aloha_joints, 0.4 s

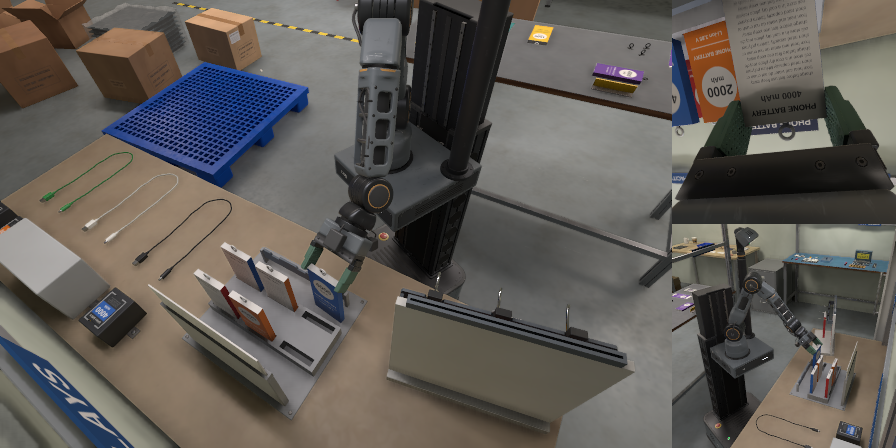R joints -47 17 128 56 -28 -35, 444 300 157, 78 25 -58, -31 95 -1, 78. Torso joints 521. Base. Camera 596 670 786, -29 -57 -77, -84 53 -7
[-0.815, 0.302, 2.241, 0.977, -0.491, -0.619, 0.83, 0.521, 0.000, 0.000, 0.000]

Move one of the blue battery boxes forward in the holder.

[-0.815, 0.307, 2.238, 0.985, -0.488, -0.627, 0.99, 0.521, 0.000, 0.000, 0.000]
